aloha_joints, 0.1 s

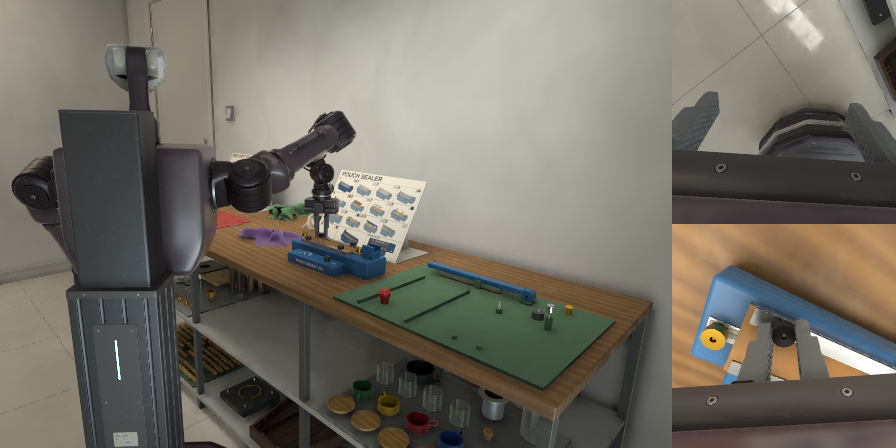R joints -53 134 35 78 -69 29 133, 544 -412 844, 0 0 -100, -29 -96 0, 19. L joints 23 -5 7 78 -37 -102 32, 554 185 648, 0 0 -100, 0 -100 0, 110. Torso joints 579. Base. Camera -956 -354 1237, 97 -7 -23, -7 -100 2
[0.404, -0.092, 0.120, 1.354, -0.653, -1.789, 0.567, 1.00, -0.921, 2.345, 0.613, 1.367, -1.207, 0.512, 2.321, 0.17, 0.579, 0.000, 0.000, 0.000]

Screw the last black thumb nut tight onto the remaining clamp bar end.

[0.404, -0.092, 0.119, 1.353, -0.653, -1.788, 0.567, 1.00, -0.921, 2.345, 0.614, 1.365, -1.209, 0.514, 2.323, 0.31, 0.580, 0.000, 0.000, 0.000]
